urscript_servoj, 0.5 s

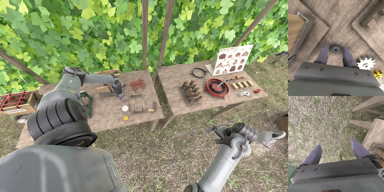R joints 39 -7 -8 63 -2 -102 12, 628 -132 223, 0 0 -100, 0 100 0, 94. L joints -1 70 -41 73 -45 -8 -94, 260 596 10, 0 0 -100, 16 -99 0, 45. Torso joints 638. Base. Head 57 60. Camera 196 56 904, 27 42 -87, 84 -54 0
servoj([0.6764, -0.1219, -0.1414, 1.0928, -0.0285, -1.7783, 0.2142]) # right
rq_move(0) # right
servoj([-0.0093, 1.2294, -0.7161, 1.2750, -0.7919, -0.1387, -1.6336]) # left
rq_move(133) # left
set_torso([0.638])
set_base([0.000, 0.000, 0.0000])
set_head([0.9994, 1.0512])

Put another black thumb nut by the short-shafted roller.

servoj([-0.0002, 1.2125, -0.7211, 1.2494, -0.7896, -0.1366, -1.6495]) # left
rq_move(254) # left
set_base([0.000, 0.000, -0.0003])
set_head([0.9984, 1.0511])
